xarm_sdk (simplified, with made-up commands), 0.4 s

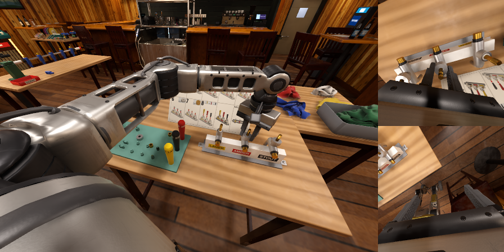R 377 -281 311, 0 0 -100, 0 -100 0, 110. L 503 52 116, 0 0 -100, 21 98 0, 29. Base. Head 34 42. Camera 109 47 456, 61 42 -67, 57 -82 0
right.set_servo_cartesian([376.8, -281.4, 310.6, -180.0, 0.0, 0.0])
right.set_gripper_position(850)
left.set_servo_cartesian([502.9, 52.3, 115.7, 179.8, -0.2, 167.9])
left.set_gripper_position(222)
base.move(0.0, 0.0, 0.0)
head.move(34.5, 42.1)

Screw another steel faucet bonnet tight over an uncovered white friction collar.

left.set_servo_cartesian([502.9, 52.2, 116.2, 179.8, -0.2, 167.0])
left.set_gripper_position(315)
base.move(-0.1, 0.0, 0.0)
head.move(34.4, 42.0)
